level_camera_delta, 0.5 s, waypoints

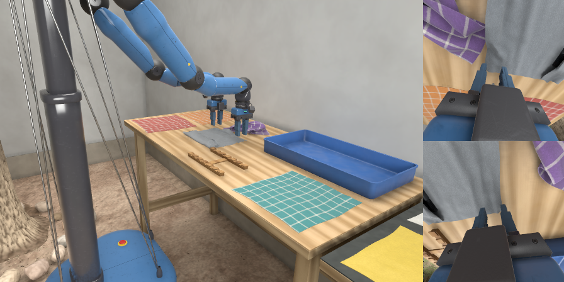R 147 438 1406, 0 100 -1, 84 1 54, 32. L 32 438 1580, -1 100 1, -84 0 -54, 30. Base. Camera 478, 0 32 95, 100 -1 0

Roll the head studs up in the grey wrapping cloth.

R498527498 L501527500 B500500500
